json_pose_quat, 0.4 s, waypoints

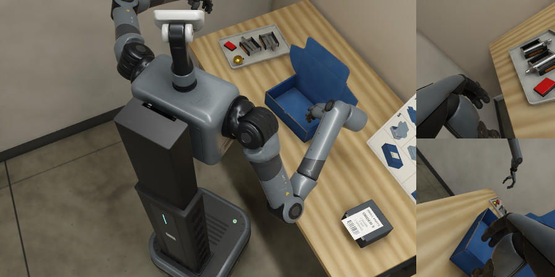R 391 -323 951, 16 3 -99, 36 93 9, 50, tips 17 14 124, 27 80 125, 6 80 125, -16 80 121. L 711 393 938, -1 -2 -100, -95 33 0, 50, tips 16 -14 123, 27 -80 124, 6 -80 125, -16 -80 121. Base. Camera -525 -486 2219, 44 32 -84, 53 -85 -5
{"right": {"position": [0.391, -0.323, 0.951], "rotation": [0.078, 0.188, 0.979, 0.030], "gripper": 0.050, "thumb": [0.017, 0.014, 0.124], "index": [0.027, 0.080, 0.125], "middle": [0.006, 0.080, 0.125], "ring": [-0.016, 0.080, 0.121]}, "left": {"position": [0.711, 0.393, 0.938], "rotation": [0.009, 0.581, -0.814, 0.006], "gripper": 0.050, "thumb": [0.016, -0.014, 0.123], "index": [0.027, -0.080, 0.124], "middle": [0.006, -0.080, 0.125], "ring": [-0.016, -0.080, 0.121]}, "base": [0.000, 0.000, 0.000]}

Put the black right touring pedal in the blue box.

{"right": {"thumb": [0.017, 0.013, 0.124]}, "left": {"position": [0.711, 0.394, 0.938], "rotation": [0.008, 0.581, -0.814, 0.006], "index": [0.026, -0.080, 0.124], "ring": [-0.015, -0.080, 0.121]}, "base": [0.003, 0.000, -0.217]}
